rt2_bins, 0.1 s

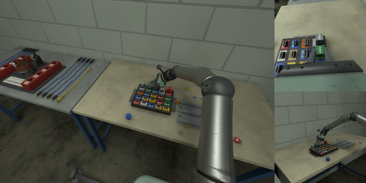R 691 276 65, 1 72 -69, 100 0 1, 27. Base. Camera 7 172 689, 67 20 -71, 28 -96 0

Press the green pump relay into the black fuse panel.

0 128 128 135 128 128 128 255 128 128 128
